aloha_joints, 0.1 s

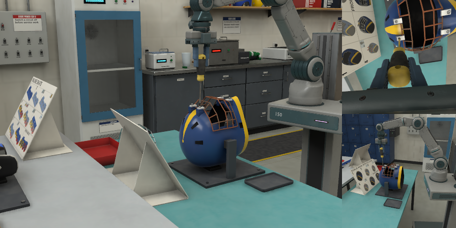R joints 15 29 -1 75 0 77 92, 602 -158 1196, 0 -1 -100, -95 32 -1, 31. Torso joints 595. Base. Camera 1719 821 1331, -68 -70 -22, -71 70 -1
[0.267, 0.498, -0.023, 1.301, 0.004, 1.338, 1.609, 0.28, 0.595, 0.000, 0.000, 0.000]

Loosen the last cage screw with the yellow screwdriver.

[0.350, 0.492, 0.103, 1.324, -0.055, 1.320, 1.166, 0.19, 0.596, 0.000, 0.000, 0.000]
